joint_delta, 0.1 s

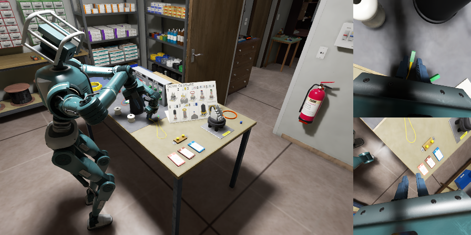R joints 134 66 -110 127 -81 86 -22, 392 -259 333, 33 0 -95, 93 -16 32, 20. L joints 85 -4 -128 44 -69 80 166, 524 79 21, -17 29 -94, 86 51 0, 20. Torso joints 420. Base. Camera 178 -1202 884, 35 76 -55, 92 -39 3

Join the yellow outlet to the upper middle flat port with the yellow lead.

L495502498500498495500500 B500500500
